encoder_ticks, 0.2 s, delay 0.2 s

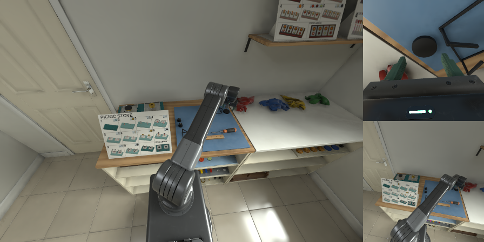R joints 34 80 27 0 52 0, 702 -518 55, 29 -19 -94, 57 82 1, 76. Torso joints 536. Base. Head -6 46. Camera -87 -11 759, 69 -7 -72, -11 -99 0
2439,2956,2361,2050,2645,2053,76,536,0,0,2048,1978,2571

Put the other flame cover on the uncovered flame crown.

2434,2965,2371,2039,2624,2068,76,536,0,0,2048,1977,2571
